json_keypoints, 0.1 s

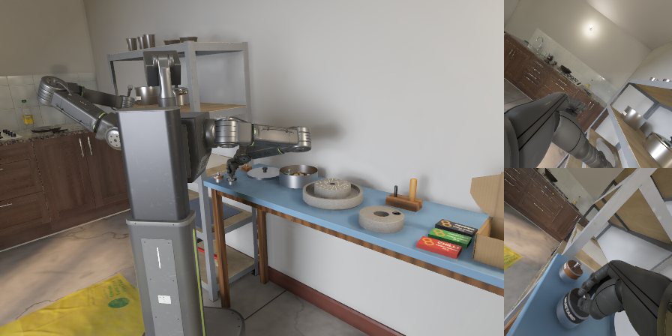R 467 -120 49, 24 19 -95, 75 59 30, 3, tips 13 31 103, 20 44 105, 5 50 106, -8 34 52, -17 33 47. L 474 383 423, 99 -4 -15, -5 -100 -6, 81, tips 13 10 103, 18 -89 104, 3 -89 105, -11 -90 102, -24 -88 86. Base. Camera -1121 -517 556, 94 17 -28, 16 -99 -5
{"right": {"points": [438.6, -142.1, 163.4, 458.4, -126.8, 45.5, 475.9, -112.9, 52.6], "thumb": [13.0, 31.0, 103.2], "index": [20.2, 44.3, 105.2], "middle": [4.9, 49.7, 105.8], "ring": [-7.9, 34.0, 52.2], "little": [-17.3, 33.0, 47.3]}, "left": {"points": [355.6, 387.8, 441.2, 471.4, 332.5, 419.8, 476.8, 432.7, 426.0], "thumb": [12.6, 10.3, 103.3], "index": [17.8, -89.0, 104.3], "middle": [3.3, -89.5, 105.3], "ring": [-10.6, -90.1, 102.1], "little": [-23.6, -87.9, 85.7]}, "base": [0.0, 0.0, 0.000]}

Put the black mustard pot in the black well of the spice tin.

{"right": {"points": [440.1, -150.3, 180.5, 462.4, -133.9, 63.4, 477.6, -122.5, 69.5], "thumb": [14.0, 38.7, 100.7], "index": [19.2, 39.3, 104.2], "middle": [4.5, 41.7, 101.9], "ring": [-7.9, 34.1, 51.0], "little": [-17.2, 33.0, 45.3]}, "left": {"points": [355.8, 387.7, 441.2, 471.6, 332.4, 419.8, 476.9, 432.7, 426.0]}, "base": [-0.1, 0.0, 0.000]}
